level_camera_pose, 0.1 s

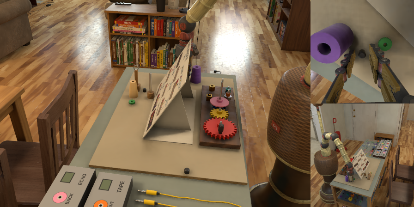R 152 716 1391, 0 100 0, -84 0 -55, 33. Base. Camera 751, 0 53 85, 100 0 0
R538679598500600500416500445033 B500500500

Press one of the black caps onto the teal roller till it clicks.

R538679598500600500416500445008
